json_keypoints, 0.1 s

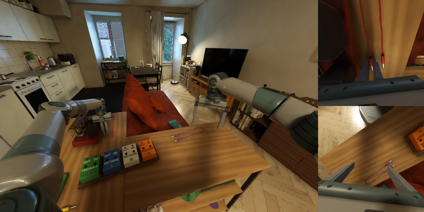R 706 3 242, 0 0 -100, 0 100 0, 128. L 537 710 18, -16 -16 -97, 72 -70 0, 12. Base. Head 25 29. Camera 139 42 646, 78 37 -50, 43 -90 0
{"right": {"points": [706.0, 3.7, 362.1, 705.6, -70.5, 242.3, 705.7, 77.5, 241.9]}, "left": {"points": [555.8, 729.1, 135.5, 548.3, 699.0, 18.4, 525.1, 721.6, 18.6]}, "base": [0.0, 0.0, 0.000], "head": [0.443, 0.515]}

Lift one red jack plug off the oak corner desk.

{"right": {"points": [706.3, -0.1, 364.0, 706.1, -74.2, 244.1, 706.1, 73.8, 244.0]}, "left": {"points": [548.0, 719.5, 175.8, 536.9, 694.0, 58.6, 522.6, 708.0, 58.6]}}
